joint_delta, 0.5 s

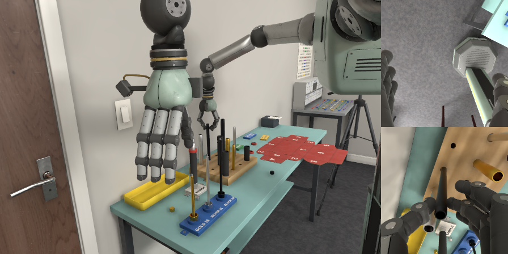R joints 96 49 -123 76 -63 11 -68, 573 -422 187, 0 0 -100, -99 -11 0, 12, tips 0 -20 146, 23 23 146, 0 10 144, -23 23 146. L joints 146 74 -142 121 -85 12 -138, 407 419 368, 0 0 -100, 0 -100 0, 126, tips 0 76 145, 23 -74 147, 0 -74 147, -23 -74 147. Torso joints 934. Base. Camera 241 795 524, 32 -91 -26, -95 -32 -4

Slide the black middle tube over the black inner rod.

R500500500500500500500488t500520493i500500500m500481490r500500500 B500500500
